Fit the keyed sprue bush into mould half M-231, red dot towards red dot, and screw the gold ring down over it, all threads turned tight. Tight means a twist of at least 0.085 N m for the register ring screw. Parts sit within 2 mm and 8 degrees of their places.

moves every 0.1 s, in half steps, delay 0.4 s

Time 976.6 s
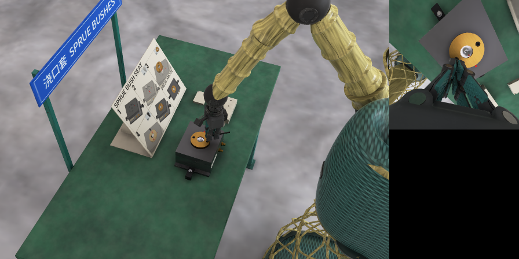C551 R520836513500600500472500596004e577672500

R491500512499406498500e506506579
R489500513500392500500e505510587
R484500509500388500500e506514588
R481500504500388500500e505520587
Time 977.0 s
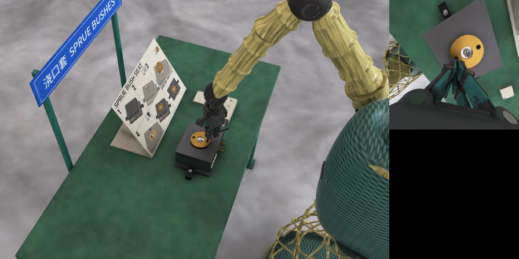C551 R519835514500600500444500583004e578672507

R480500502500388500500e507524586
R481500499500390500500e507528586
R483500494500390500500e504534585
R484500488500388500500e502536581
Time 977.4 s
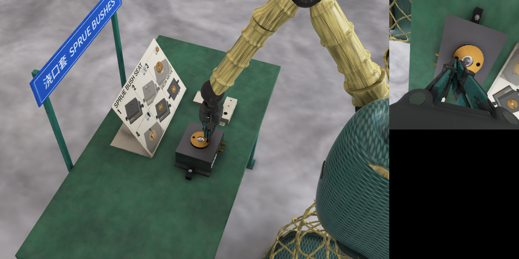C551 R517835516500600500403500525004e579674521

R487500485500388500500e503540579
R488500484500388500500e504544576
R493500483500390500500e502546570
R496498481500390500500e502546565
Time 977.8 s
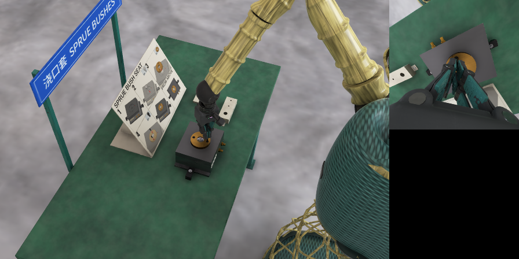C551 R513835516500600500417500444004e581680540

R501500481499388498500e502546561
R504500482499388498500e502546556
R508500482500388500500e503544551
R512500484500388500500e504542548
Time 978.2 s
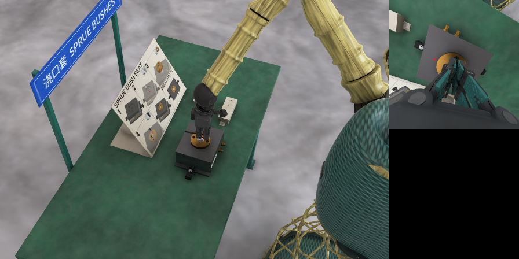C551 R511835512499600500487500401004e581689556

R515500487500388500500e507540544
R517500490500388500500e508540543
R518502495499388498500e510538542
R517500497499390498500e511538540
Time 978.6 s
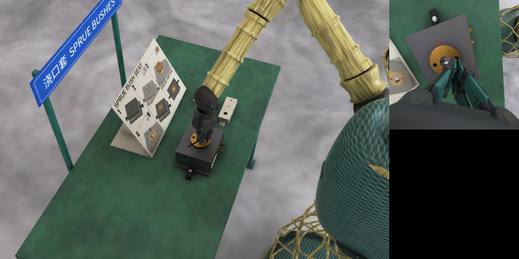C551 R512835508500600500574500433004e582701571

R519500501500392500500e514536538
R519500505500394500500e515532535
R516500507499396498500e515530535
R510500510499398498500e516530532
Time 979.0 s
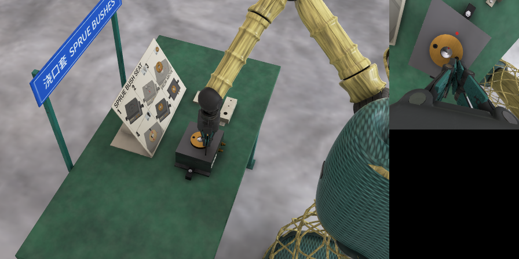C551 R516835507500600500600500500004e583707578

R510500513500398500500e517530530
R509500516500398500500e517530530
R504500516500400500500e515526526
R502500515500404500500e513526523
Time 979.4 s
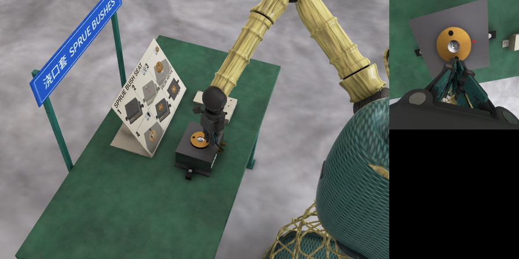C551 R519835509500600500570500572004e587715586

R498500513500418500500e510522517
R496500509500436500500e506516510
R497500504502464499500e501510506
R500502500
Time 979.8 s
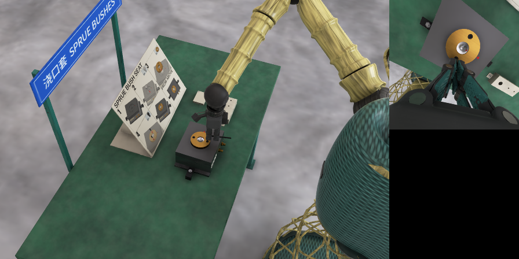C551 R521835512500600500501500600004e590721592

R501506497
R502506499
R500504500
hold
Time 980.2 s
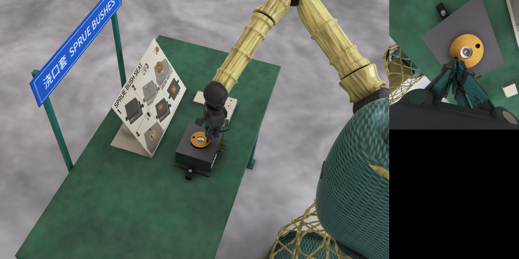C551 R520835514500600500463500593004e591725595

hold
hold
R499502498500506500500
R501504497500510500500
hold
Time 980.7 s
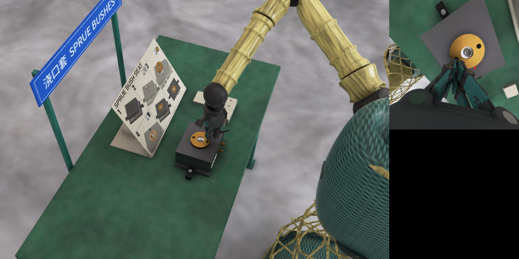C551 R520836514500600500463500593004e591725595

R500500500500502500500
hold
hold
R502500495501526502500
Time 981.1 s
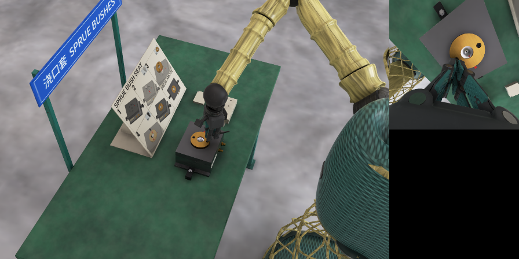C551 R520837514500600500467500594004e591725594

R501500490501554502500
R502500487500574500500e491484484
R498500485500590500500e488484484
R496500484500598500500e486478478
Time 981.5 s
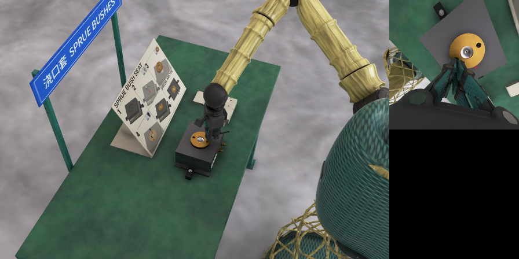C551 R520837514500600500469500595004e591725595

R493500483500600500500e484476475
R489500485500602500500
R489500488499602503500
R485500490499602503500e486472471
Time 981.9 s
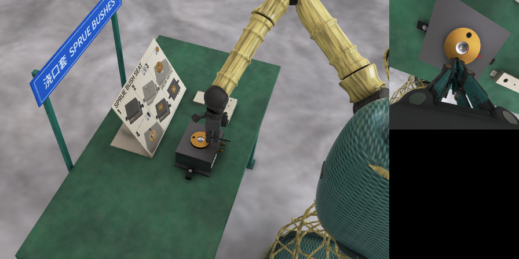C551 R520837511500600500529500596004e589721591

R484500493501604502500e486476471
R482500496500606500500e486472467
R481500499501608502500e488466463
R483500503501610502500e488464463
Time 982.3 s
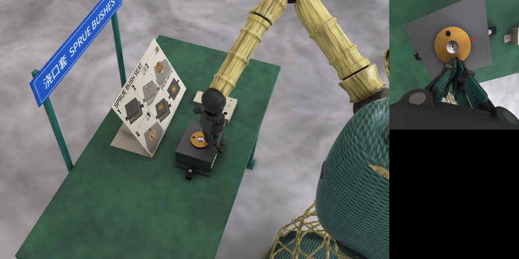C551 R518837508500600500587500549004e585715585

R483500507501610502500e492462461
R485500511501612502500e493462458
R489500513502614503500e495458455
R491500517501614502500
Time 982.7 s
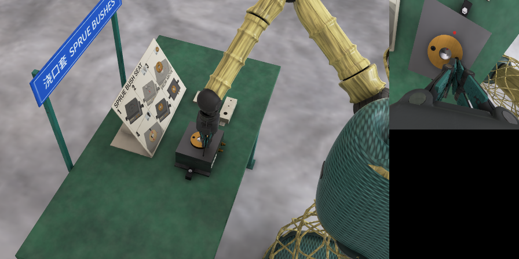C551 R514837507500600500596500471004e582709578

R494502517500616500500
R497502520502618499500e495452438
R504500519503618501500e497452433
R507500517503616501500e496450427
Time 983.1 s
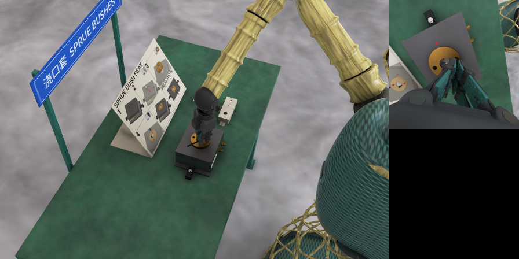C551 R511837510499600499531500405004e581698567

R511500515503616501500e493450419
R514500513503616501500e493454414
R517502509502618499500e493458410
R519500505502618499500e493462405
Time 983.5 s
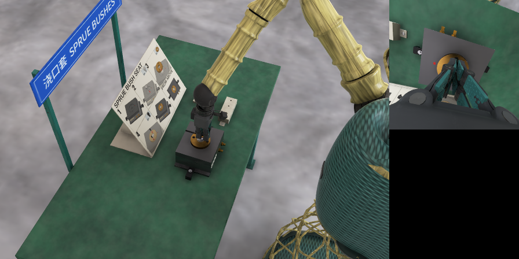C551 R511837514499600499455499411004e581691558

R519500501502616499500e491466402
R519500496502616499500e488472401
R518500492502616499500e489478403
R516500488502616499500
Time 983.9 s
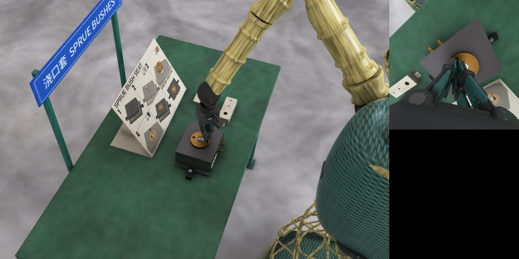C551 R515837516499600499400499490004e580679536

R512500489502602499500
R508500489502578499500
R505498493500548500500
R502494499
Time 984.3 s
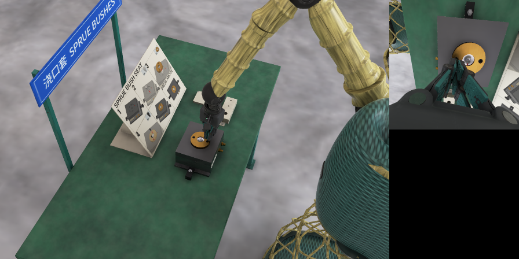C551 R519837515499600500429499571004e578674516

R501490502
R500490500500500500500
R500494500500486500500
R497498504500462500500e505502538
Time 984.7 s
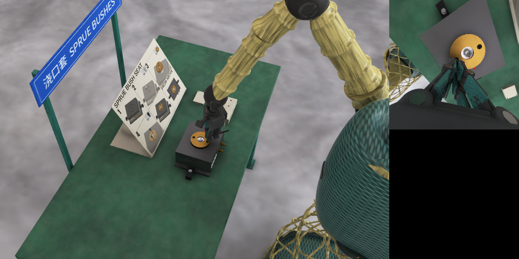C551 R520837513499600501462499592004e577673506

R492500511499432498500
R489500513499406498500
R487498510500394500500e508514587
R483498507500390500500
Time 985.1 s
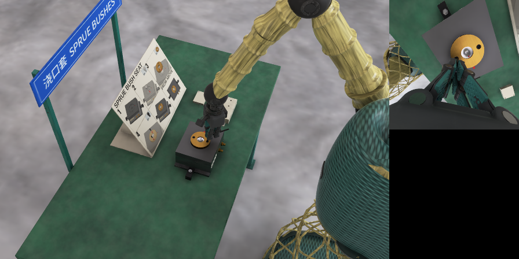C551 R520835514499600501450499587004e579672509

R481500504500388500500
R479500500500388500500e506532588
R481500495500388500500e505538591
R484500493500390500500e505540587
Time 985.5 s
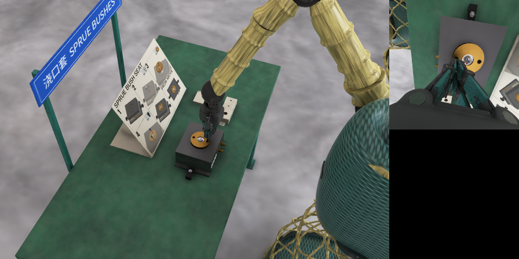C551 R517835516500600500408500538004e580674522

R485500490500390500500
R487500485499388498500
R489500481499388498500e501550571
R494500481500388500500e502550568
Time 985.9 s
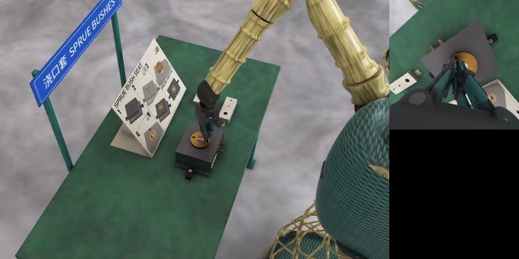C551 R513835516499600500411500455004e581680541

R499500482500388500500e501548559
R503500480500388500500e502546552
R505500481500388500500e502544549
R511500482500388500500e502542545
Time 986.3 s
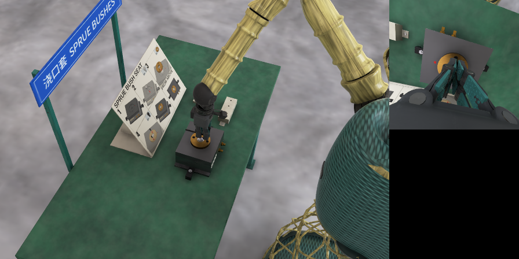C551 R511835513500600500474500403004e581690558

R514502485499388498500e503542542
R516502488499388498500e506538540
R517500493500390500500e510536538
R519500496500392500500e512534537
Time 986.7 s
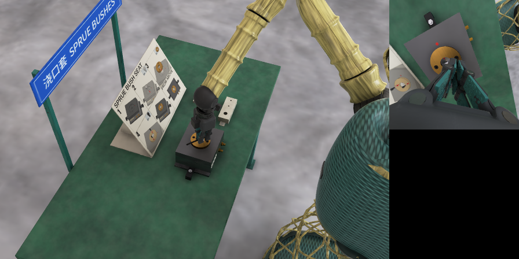C551 R512835509500600500564501423004e582702572

R518500499500394500500e513534536
R517500502499394498500e515532535
R517500506499394498500e516528532
R515498510500396500500e518526531
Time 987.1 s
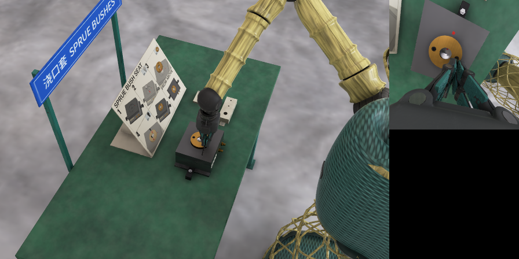C551 R515835507500600500599501486004e583708578

R513500511500398500500e515530531
R510500513500400500500e517530530
R506500515500402500500e514530524
R503500517500402500500e514524522
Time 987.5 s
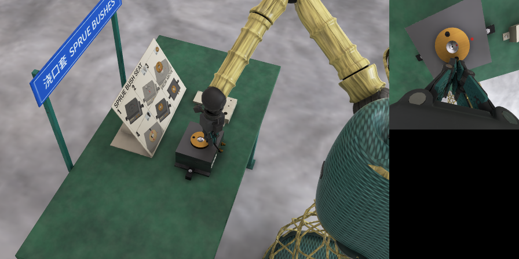C551 R519835508500600500579500562004e586715586

R500500516502402499500e512524521
R498500513502414499500e508522518
R496500509500430500500e508516514
R497502506500456500500e504510507
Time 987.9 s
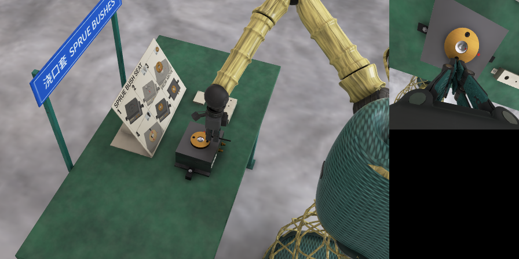C551 R521835512500600500506500600004e591723593

R499502503500482500500
R500504500
R499506498
R501506497500504500500
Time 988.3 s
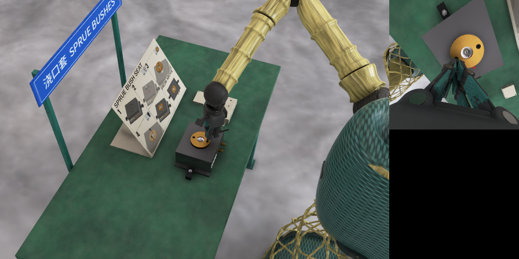C551 R520835514500600500455500589004e592727596

R501506497500510500500
R501506497500510500500
R500502500
hold
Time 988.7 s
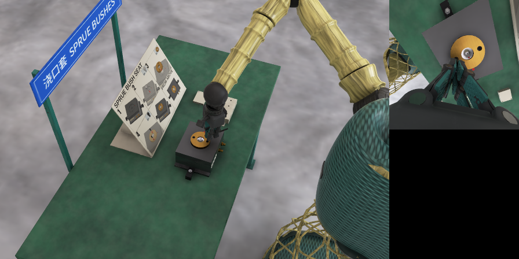C551 R520836514500600500454500589004e592727596

hold
R502500495502524499500
R502500492502552499500e491488489
R502500487500574500500
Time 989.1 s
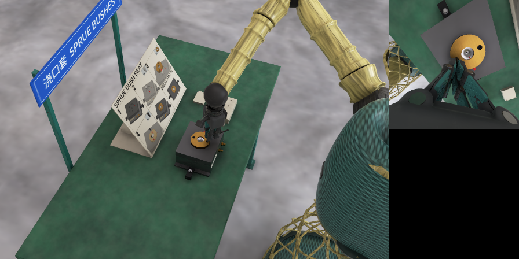C551 R520837514500600500458500591004e592727596

R500500484500590500500e488482484
R497500483500598500500e486480478
R495500482500600500500e485476477
R491500484500602500500e484476475
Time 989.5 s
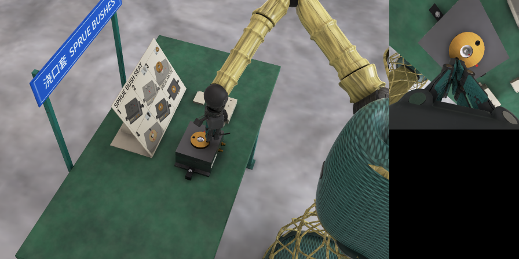C551 R521837513500600500491500600004e590724594

R489500485501602502500e483476473
R487500489499602503500
R486500492499602503500
R484500495498604501500e487472468
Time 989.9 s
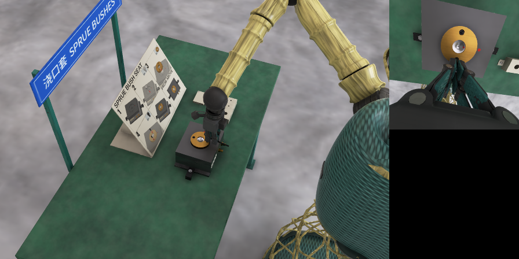C551 R519837509501600500562499579004e587719589

R482500496500606500500e485474469
R482500501501606502500e487472468
R482500505501608502500e489468465
R483500507501610502500e491466464
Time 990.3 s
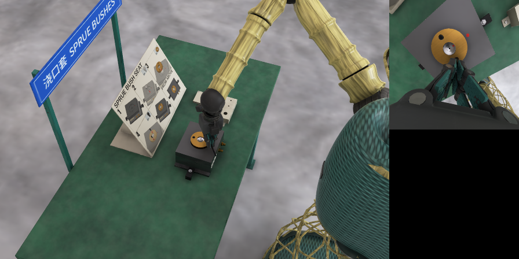C551 R517837507500600500598500522004e584715584

R486500512501612502500e494462460
R488500516501614502500e497458458
R492500518501616502500e497458454
R496500518503616501500e497454449
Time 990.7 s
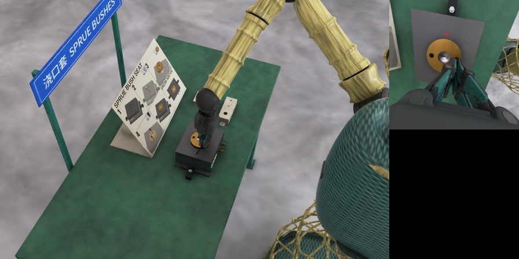C551 R513837508500600499583500444004e582708577

R501500518503616501500e496452445
R505500518503618501500
R510500517503618501500
R511502515502616499500e496452427
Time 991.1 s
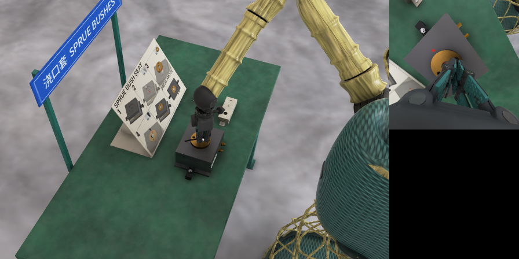C551 R511837512499600499500499400004e581698567

R516502512502616499500e496456427
R517502509502616499500e493456414
R520500503503616501500e492456404
R521500500503616501500e491462397
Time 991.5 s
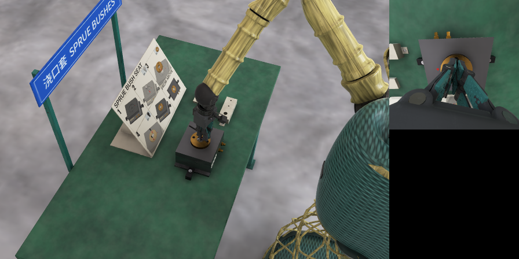C551 R512837515499600500422499437004e581687552

R517500497502604499500
R513500495502580499500
R507498496502550499500
R503494498502522499500
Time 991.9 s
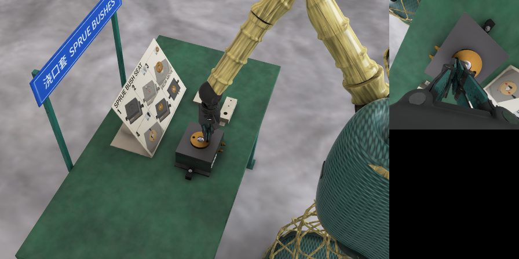C551 R517837516499600500402499520004e580678534

R500490500
R500490500
R498492501500486500500
R495498503499462498500
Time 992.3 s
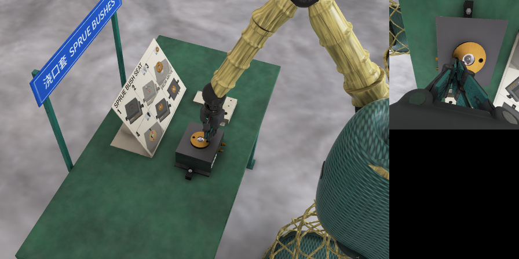C551 R518837515499600501419499558004e579675522

R489500504499432498500e507518570
R484500504499404498500
R481500504499390498500
R482500496500384500500e506542596
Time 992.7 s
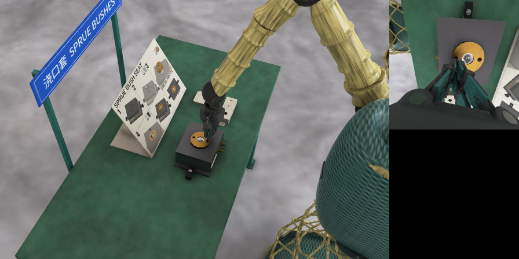C551 R518835516500600501412499547004e580674525

R482500492498384501500
R484500488500384500500
R487500485500384500500e500552573
R489500481500382500500e500556573
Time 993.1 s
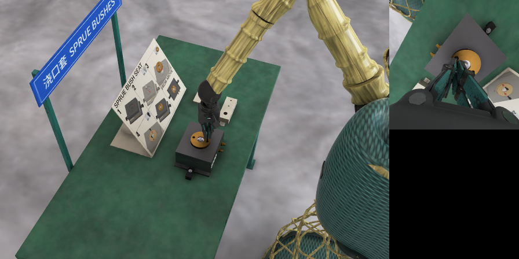C551 R514835516500600501404500470004e581682545

R492502482499382498500e500554564
R496500481499384498500e498550554
R502500478500384500500e500546548
R507500480500386500500e501542543
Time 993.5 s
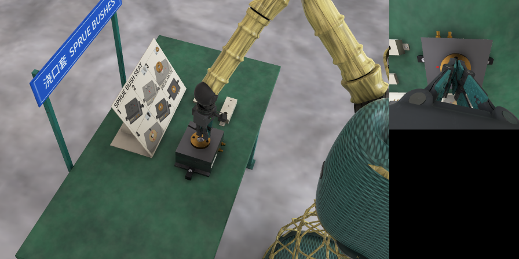C551 R511835513500600500463500407004e582693562

R511500482500388500500e504540539
R513500486500390500500e505538538
R516500488500390500500e506536536
R518500492499390498500e508534535
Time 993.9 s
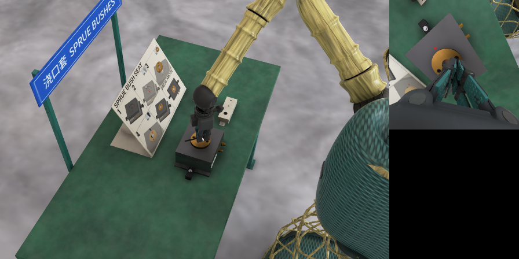C551 R511835510500600500538500407004e582700570

R519500496499392498500e511532533
R518502499500394500500e511532533
R518500504500394500500e513532532
R517498506500396500500e515530531
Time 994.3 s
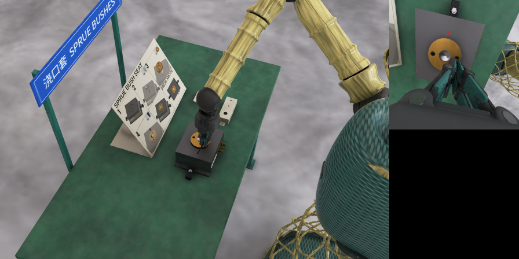C551 R514835507500600500597500476004e583711580

R514500508499398498500e517528530
R511500512500398500500e517524527
R510502513500400500500e514528524
R507500512502408499500e514526524
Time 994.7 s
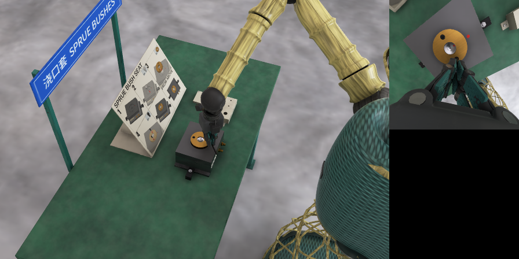C551 R518835508500600500585500553004e586717587

R504500511502422499500
R500500509500442500500
R500502504500470500500
R500504500
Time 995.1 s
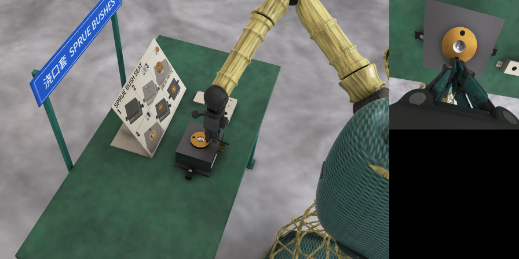C551 R520835510500600500534500594004e589721592

R500504500
R500506500500502500500
R501506497500508500500
R501506497500510500500
